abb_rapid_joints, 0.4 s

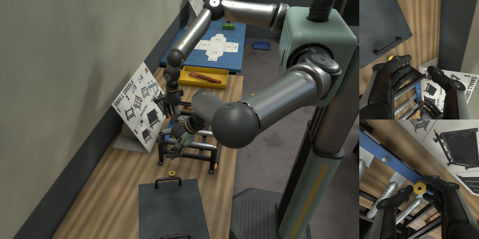R joints 99 5 -129 79 -54 15 -149, 567 -45 120, 0 -1 -100, 71 -71 1, 25, tips 0 -21 145, 23 14 146, 0 22 148, -23 14 146. L joints 99 59 -124 131 -47 -47 -42, 515 251 193, 61 -1 -79, 78 -17 60, 35, tips 0 27 145, 23 -25 147, 0 -25 147, -23 -25 147. Torso joints 815. Base. Camera 286 985 933, 18 -76 -62, -97 -23 -1
T_ROB_R: MoveAbsJ [98.6,4.6,-129.1,78.8,-54.0,15.2,-148.8], vmax, fine, tool0;
T_ROB_R: g_MoveTo 24.9;
T_ROB_R: Set_thumb [0.0,-21.0,145.2];
T_ROB_R: Set_index [23.0,13.8,145.9];
T_ROB_R: Set_middle [0.0,21.6,147.6];
T_ROB_R: Set_ring [-23.0,13.8,145.7];
T_ROB_L: MoveAbsJ [99.0,58.9,-123.6,131.0,-46.8,-47.0,-42.4], vmax, fine, tool0;
T_ROB_L: g_MoveTo 34.6;
T_ROB_L: Set_thumb [0.0,27.1,144.9];
T_ROB_L: Set_index [23.0,-24.8,146.7];
T_ROB_L: Set_middle [0.0,-25.2,146.8];
T_ROB_L: Set_ring [-23.0,-25.2,147.0];
Set_torso [815.1];
Set_base [0.0,0.0,0.0];

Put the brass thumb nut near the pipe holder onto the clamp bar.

T_ROB_R: MoveAbsJ [95.9,5.5,-125.7,76.9,-57.2,13.3,-134.5], vmax, fine, tool0;
T_ROB_R: g_MoveTo 9.3;
T_ROB_R: Set_thumb [0.0,-15.5,143.6];
T_ROB_R: Set_index [23.0,13.8,145.7];
T_ROB_R: Set_middle [0.0,14.1,145.1];
T_ROB_R: Set_ring [-23.0,12.7,145.8];
T_ROB_L: MoveAbsJ [99.0,58.8,-123.6,131.0,-46.9,-47.0,-42.3], vmax, fine, tool0;
T_ROB_L: g_MoveTo 34.4;
T_ROB_L: Set_thumb [0.0,27.2,145.2];
T_ROB_L: Set_index [23.0,-24.6,146.7];
T_ROB_L: Set_middle [0.0,-25.8,146.8];
T_ROB_L: Set_ring [-23.0,-25.1,147.1];
Set_base [0.1,0.0,0.0];
